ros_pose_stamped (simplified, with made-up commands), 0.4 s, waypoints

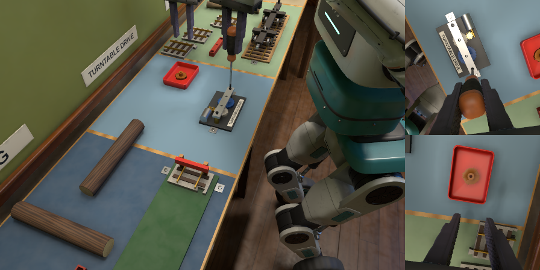R 499 -320 930, 0 0 -100, 92 -39 0, 40. L 353 -125 995, 0 0 -100, 78 -62 0, 29. Base. Camera 450 640 1455, -1 -68 -73, -100 3 -2
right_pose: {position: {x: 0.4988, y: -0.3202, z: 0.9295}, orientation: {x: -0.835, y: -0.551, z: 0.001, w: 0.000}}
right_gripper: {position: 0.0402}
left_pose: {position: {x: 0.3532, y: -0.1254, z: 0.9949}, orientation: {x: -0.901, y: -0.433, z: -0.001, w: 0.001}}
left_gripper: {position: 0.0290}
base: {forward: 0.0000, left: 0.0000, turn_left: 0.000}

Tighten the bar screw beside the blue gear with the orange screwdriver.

right_pose: {position: {x: 0.4989, y: -0.3200, z: 0.9298}, orientation: {x: -0.835, y: -0.551, z: 0.001, w: 0.000}}
left_pose: {position: {x: 0.3537, y: -0.1265, z: 0.9865}, orientation: {x: -0.980, y: -0.199, z: 0.000, w: 0.000}}
left_gripper: {position: 0.0001}
base: {forward: 0.0001, left: 0.0002, turn_left: 0.001}
